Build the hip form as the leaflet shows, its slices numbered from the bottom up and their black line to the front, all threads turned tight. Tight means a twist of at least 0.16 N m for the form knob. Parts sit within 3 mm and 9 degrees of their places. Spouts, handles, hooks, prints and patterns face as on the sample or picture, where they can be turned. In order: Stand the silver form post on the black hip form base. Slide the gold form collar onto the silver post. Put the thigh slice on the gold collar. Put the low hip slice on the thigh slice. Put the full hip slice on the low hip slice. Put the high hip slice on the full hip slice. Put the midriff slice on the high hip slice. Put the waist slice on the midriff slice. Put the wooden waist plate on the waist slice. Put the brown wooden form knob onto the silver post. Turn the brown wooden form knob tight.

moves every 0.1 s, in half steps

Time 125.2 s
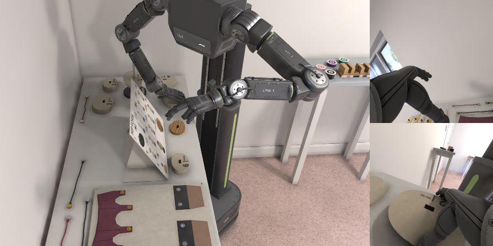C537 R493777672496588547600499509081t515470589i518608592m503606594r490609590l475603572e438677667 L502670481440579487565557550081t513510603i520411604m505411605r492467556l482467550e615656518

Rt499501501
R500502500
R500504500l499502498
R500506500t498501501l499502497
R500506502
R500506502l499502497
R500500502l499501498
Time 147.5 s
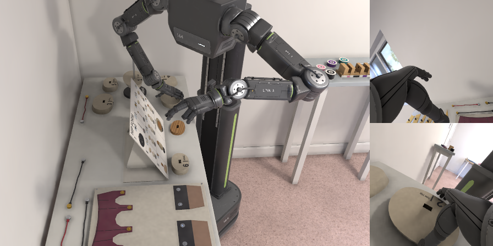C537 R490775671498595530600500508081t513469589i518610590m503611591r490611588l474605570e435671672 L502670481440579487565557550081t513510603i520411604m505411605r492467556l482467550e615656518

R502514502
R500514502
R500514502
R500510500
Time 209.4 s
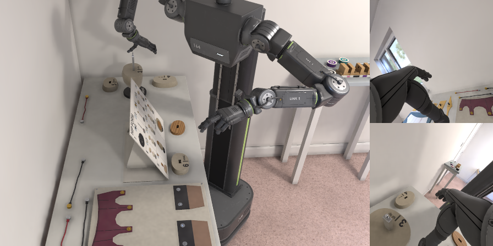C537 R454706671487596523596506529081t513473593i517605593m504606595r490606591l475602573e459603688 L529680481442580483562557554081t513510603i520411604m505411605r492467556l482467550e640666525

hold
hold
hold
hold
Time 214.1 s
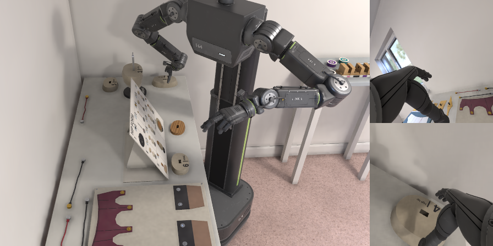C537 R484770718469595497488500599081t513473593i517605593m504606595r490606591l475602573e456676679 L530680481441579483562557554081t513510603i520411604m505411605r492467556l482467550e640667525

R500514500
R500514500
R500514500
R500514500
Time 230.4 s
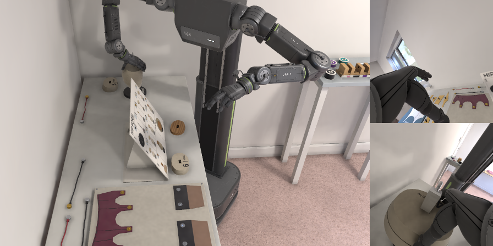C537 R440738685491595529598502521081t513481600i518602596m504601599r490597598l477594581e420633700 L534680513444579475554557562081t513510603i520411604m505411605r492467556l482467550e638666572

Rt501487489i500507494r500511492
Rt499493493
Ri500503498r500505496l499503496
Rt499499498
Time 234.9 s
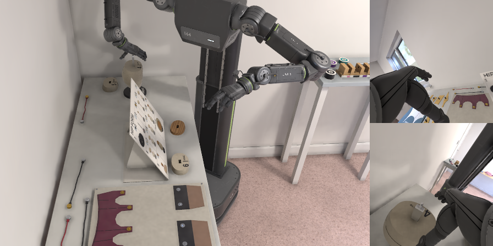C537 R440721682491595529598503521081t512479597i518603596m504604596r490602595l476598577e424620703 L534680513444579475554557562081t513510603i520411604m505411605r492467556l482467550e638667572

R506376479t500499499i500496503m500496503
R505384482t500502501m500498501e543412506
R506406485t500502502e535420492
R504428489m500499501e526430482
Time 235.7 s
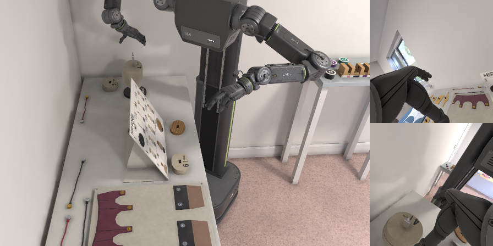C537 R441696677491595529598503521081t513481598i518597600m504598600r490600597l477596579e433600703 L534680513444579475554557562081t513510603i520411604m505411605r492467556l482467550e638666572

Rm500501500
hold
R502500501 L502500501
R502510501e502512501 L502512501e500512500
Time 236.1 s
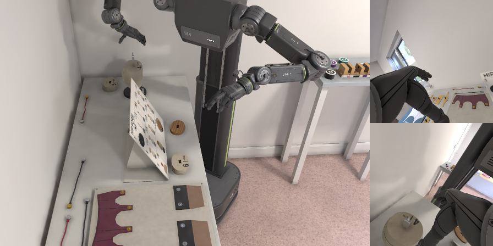C537 R441697678491595529598502521081t512479598i518599599m504599600r490600597l477596579e433600703 L534680513444579475554557562081t513510603i520411604m505411605r492467556l482467550e638666572

R502528501e502528501 L502528501e500530500
R501544503e502544501 L501544503e500546500
R501550503e502550501 L499550502e500552500
R501546503e502546501 L499544502e501548498
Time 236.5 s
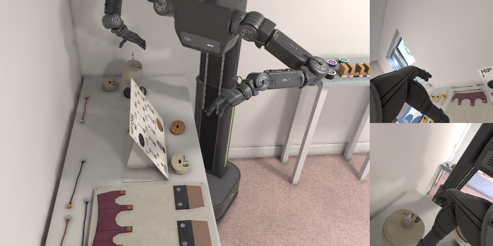C537 R441704678491595529598502521081t512479598i518599599m504599600r490600597l477596579e433606703 L534687513444579475554557562081t513510603i520411604m505411605r492467556l482467550e638673572

R502530501 L502528501
L502512501
hold
hold
hold
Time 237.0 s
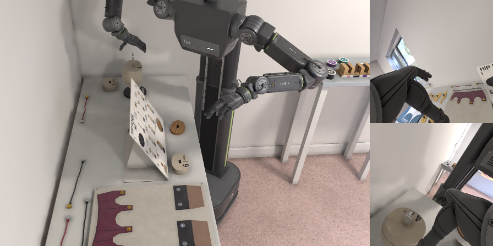C537 R441706678491595529598502521081t512479598i518599599m504599600r490600597l477596579e433609703 L534690513444579475554557562081t513510603i520411604m505411605r492467556l482467550e638676572

hold
hold
R480502507502504507500e501488492
R456504513503512514500e502480484
R428506520504520523500e504478484
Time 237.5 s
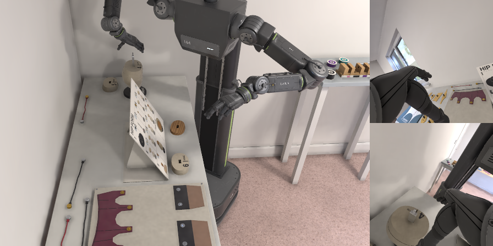C537 R437707679488594531598507517081t512479598i518599599m504599600r490600597l477596579e433608702 L534690513444579475554557562081t513510603i520411604m505411605r492467556l482467550e638676572

R409508525504524529500
R397508529504528534500
R392510532506528534500
R390510531506530534500
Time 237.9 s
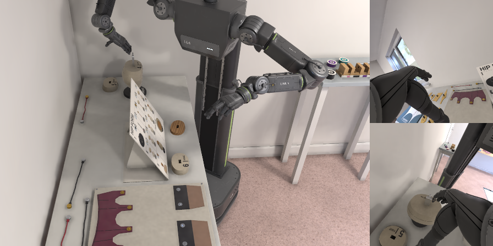C537 R422708683478591535598522504081t512479598i518599599m504599600r490600597l477596579e434607701 L534690513444579475554557562081t513510603i520411604m505411605r492467556l482467550e638676572

R390514531506528534500
R391526533505526532500
R396544537503522527500
R415570543499514513500
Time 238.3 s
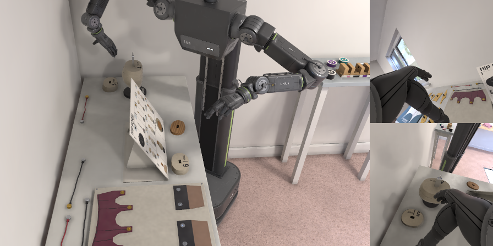C537 R401713689469585543591539488081t512479598i518599599m504599600r490600597l477596579e431611701 L534690513444579475554557562081t513510603i520411604m505411605r492467556l482467550e638676572

R441594544494502500500
R471612542490490486500
R494622538486482475500
R510624536486478469500
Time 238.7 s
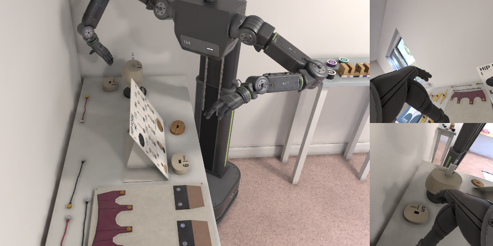C537 R396729695473589538594533489081t512479598i518599599m504599600r490600597l477596579e424626701 L534690513444579475554557562081t513510603i520411604m505411605r492467556l482467550e638676571

R517626534485476466500
R520626533486474465500
R518624531484474464500
R517618528486476469500
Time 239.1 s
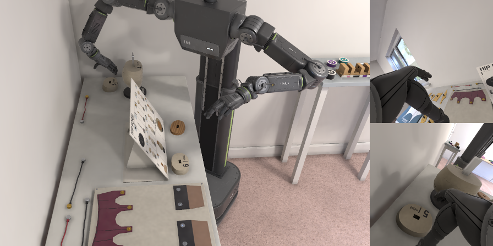C537 R399753701490596526599510502081t512479598i518599599m504599600r490600597l477596579e419645698 L534690513444579475554557562081t513510603i520411604m505411605r492467556l482467550e638676571

R515610523488480474500
R511590515492486482500
R509568510
R505540504
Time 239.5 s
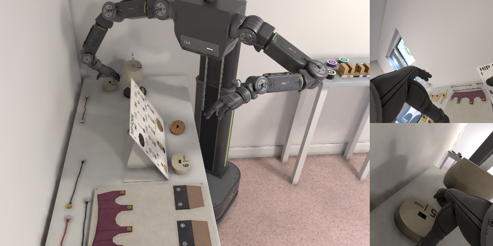C537 R400767703498598521600500510081t512479598i518599599m504599600r490600597l477596579e419664693 L534690513444579475554557562081t513510603i520411604m505411605r492467556l482467550e638676571

hold
hold
hold
R502500501
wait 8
R503502499
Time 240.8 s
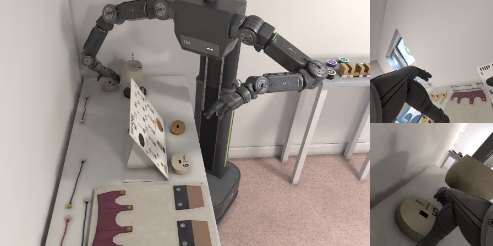C537 R401769703498598521600500510081t512479598i518599599m504599600r490600597l477596579e419666692 L534690513444579475554557562081t513510603i520411604m505411605r492467556l482467550e638676572

R503506499500502500500
R503510499
R502512501
R502512501
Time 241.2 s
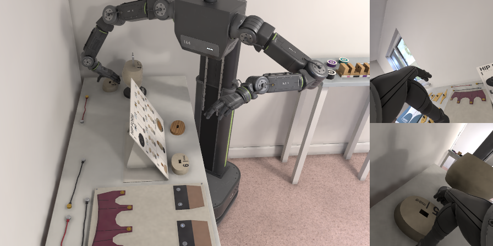C537 R401771703498598521600500509081t512479598i518599599m504599600r490600597l477596579e420668692 L534690513444579475554557562081t513510603i520411604m505411605r492467556l482467550e638676572

R502512501
R502512501
R502512501
R502512501
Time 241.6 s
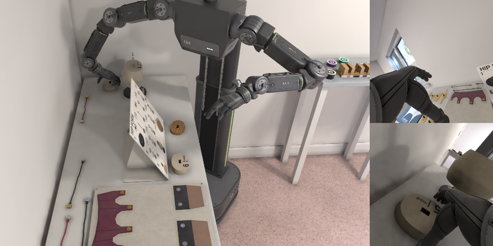C537 R401773703498598521600500509081t512479598i518599599m504599600r490600597l477596579e420671691 L534690513444579475554557562081t513510603i520411604m505411605r492467556l482467550e638676572

R502512501
R502512501
R502512501
R502514501
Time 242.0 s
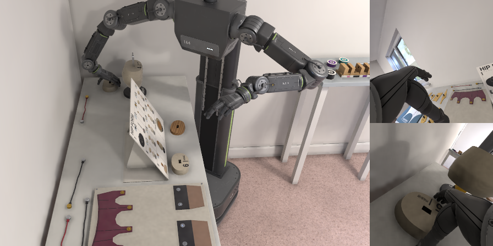C537 R401775703498598521600500509081t512479598i518599599m504599600r490600597l477596579e421673690 L534690513444579475554557562081t513510603i520411604m505411605r492467556l482467550e638676572

R502512501
R502510501
hold
hold
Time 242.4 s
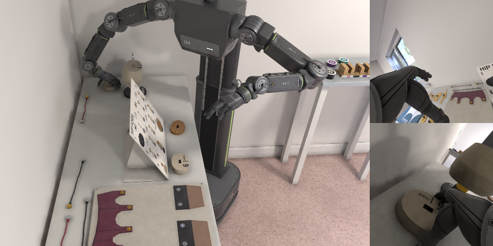C537 R401777703498598521600500509081t512479598i518599599m504599600r490600597l477596579e421676689 L534690513444579475554557562081t513510603i520411604m505411605r492467556l482467550e638676572

hold
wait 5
Rt500505503i500493504m500495503r500494503l500495504
hold
Rt500505502i500493504m500495503r500495503
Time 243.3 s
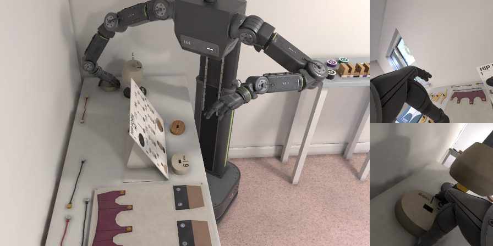C537 R401777703498598521600500509081t512483601i518594602m504595602r490595599l477592583e421676689 L534690513444579475554557562081t513510603i520411604m505411605r492467556l482467550e638676572

Rt500507503i500498501m500495503r500496503l500495504
Rt500509503m500495502r500496502l500494504
Rt500507503m500495502r500495502l500494504
Rt500505502m500495501r500494501l500496502
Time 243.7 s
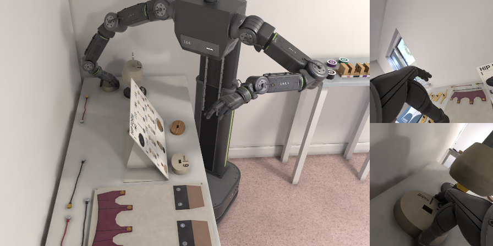C537 R401777703498598521600500509081t512491604i518593603m504590605r490590602l477586587e421676689 L534690513444579475554557562081t513510603i520411604m505411605r492467556l482467550e638676572

Rt500502501m500501500l500496502
Ri500496501m499500500l499500500
Rt500515503i500490503m500496501l500501500
Rt501527503i500485504m500492501
Rt501530502i499485504m500491501r500498500
Rt501531502i499483505m500488501r500494501
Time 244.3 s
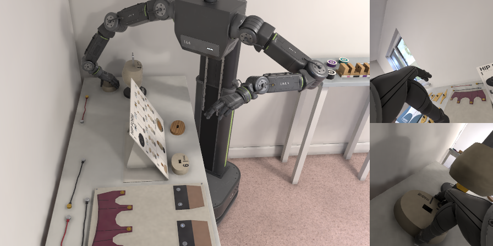C537 R401777703498598521600500509081t513495605i518590603m503590605r490587602l477584588e421675689 L534690513444579475554557562081t513510603i520411604m505411605r492467556l482467550e638676572

Ri499481505l500499501
Rt500530502r500494501
hold
R500502500499500502500
hold
hold
hold
hold
Rt499532502m500490501
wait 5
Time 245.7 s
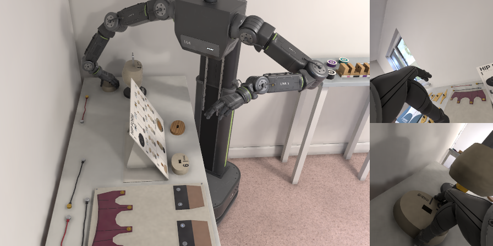C537 R401777703498598521600500509081t513494605i518591604m503588605r489585602l477583588e421675689 L534690513444579475554557562081t513510603i520411604m505411605r492467556l482467550e638676572

R499478502
R499452502
R499426502
R500410500499498502500i499483504r501495501
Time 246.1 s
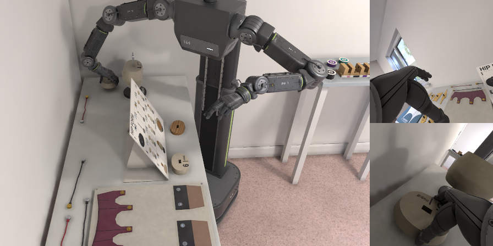C537 R401769703498598521600500509081t512493604i518590604m503588606r489585602l477583588e420668692 L534690513444579475554557562081t513510603i520411604m505411605r492467556l482467550e638676572

R496394494499494504500
R491380490498488506500
R486368486497484507500
R482362485496482509500
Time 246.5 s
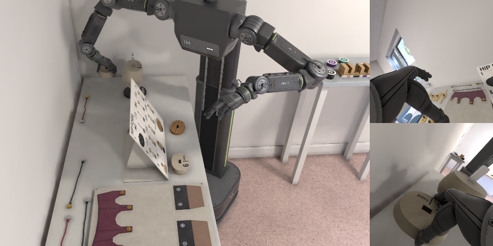C537 R398749701492598519599504516081t512494604i518590604m503588606r489585602l477583588e419649697 L534690513444579475554557562081t513510603i520411604m505411605r492467556l482467550e638676572

R481358482496480511500
R481358482496478511500
R486356480496480509500
R499360480497482507500
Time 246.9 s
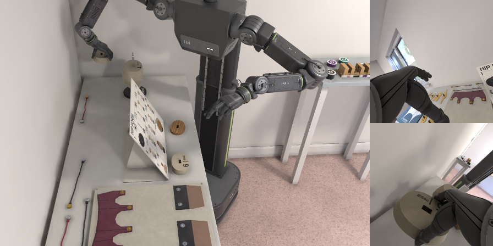C537 R395726698484597516596511527081t512494604i518590604m503588606r489585602l477583588e423628701 L534690513444579475554557562081t513510603i520411604m505411605r492467556l482467550e638676572

R529370475499488504500
R560388472
R595418470501502496500
R619448468502508490500
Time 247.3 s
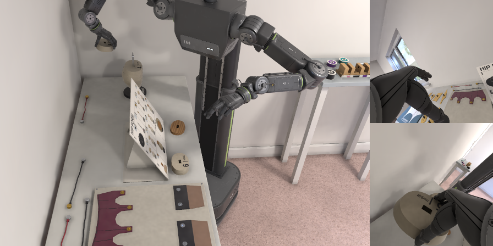C537 R405708693482597515594512531081t512494604i518590604m503588606r489585603l477583588e432611703 L534690513444579475554557562081t513510603i520411604m505411605r492467556l482467550e638676572

R634472470503514486500
R637486471504518484500
R634492474503518486500
R625496475505516487500
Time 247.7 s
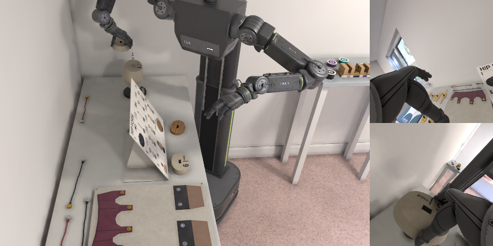C537 R427706688491598519597505522081t512494604i518590604m503588606r489585603l477583588e438604704 L534690513444579475554557562081t513510603i520411604m505411605r492467556l482467550e638676572

R600506480502514488500
R570518486
R539518493500506494500
hold
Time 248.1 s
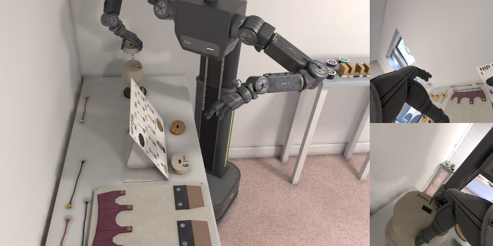C537 R439708686496598520598501518081t512494604i518590604m503588606r489585603l477583588e438603703 L534690513444579475554557562081t513510603i520411604m505411605r492467556l482467550e638676572

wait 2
R502500501
hold
Rt499532502i499485504m502490501
hold
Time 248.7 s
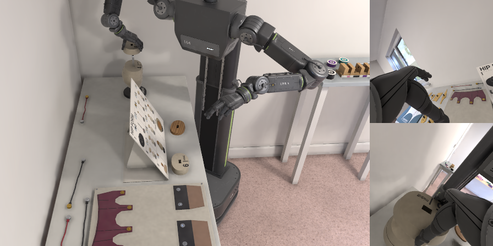C537 R439708686497598520599500517081t512494604i518590604m503588606r489585602l477583588e438604703 L534690513444579475554557562081t513510603i520411604m505411605r492467556l482467550e638676572

hold
hold
R502502501
R502504501502500501500
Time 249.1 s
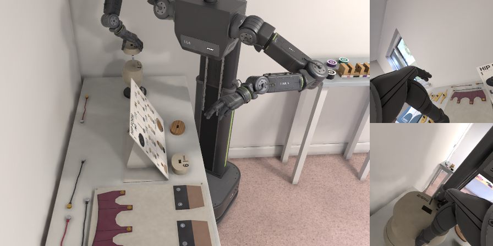C537 R439708686497598520599500517081t511494604i518591604m504588606r490585602l477583588e438604703 L534690513444579475554557562081t513510603i520411604m505411605r492467556l482467550e638676572

R503508499504498501500
R503508499
R504510500504498500500t501532502m500490500
R504510500504498500500
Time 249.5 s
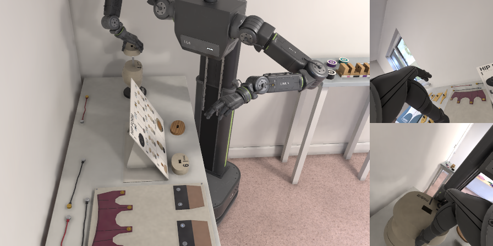C537 R439710686496597522598500518081t511494604i518591604m503588606r490585603l477583588e436605703 L534690513444579475554557562081t513510603i520411604m505411605r492467556l482467550e638676572

R504510500
R502510501502498501500
R502512501
R502512501
